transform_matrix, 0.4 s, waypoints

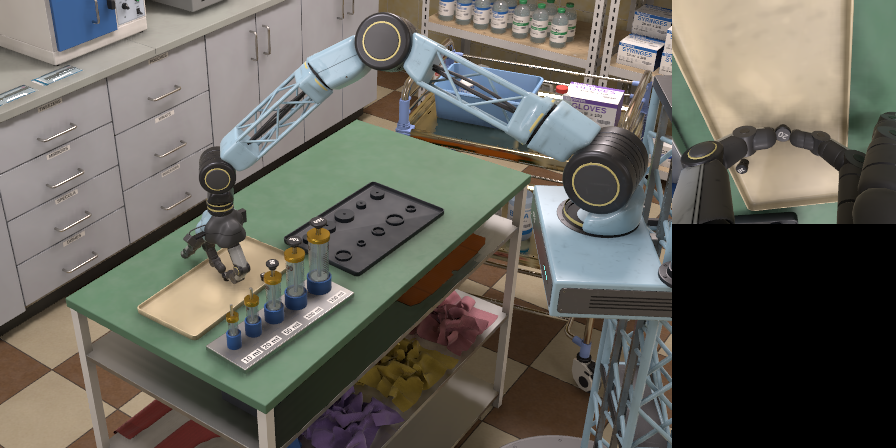R 852 -146 20, 0 0 -100, 72 -70 0, 15, tips 0 -21 158, 30 122 160, 0 17 160, -30 125 156. Camera 464 1643 1300, 6 -84 -53, -100 -7 0
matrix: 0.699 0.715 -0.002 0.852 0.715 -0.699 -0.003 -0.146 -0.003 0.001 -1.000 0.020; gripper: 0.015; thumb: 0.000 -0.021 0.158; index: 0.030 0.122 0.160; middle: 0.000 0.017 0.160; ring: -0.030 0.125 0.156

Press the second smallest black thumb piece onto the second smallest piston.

matrix: 0.699 0.715 -0.002 0.852 0.715 -0.699 -0.003 -0.146 -0.004 0.001 -1.000 0.027; gripper: 0.000; thumb: 0.000 -0.015 0.154; index: 0.030 0.111 0.168; middle: 0.000 0.007 0.155; ring: -0.030 0.113 0.166
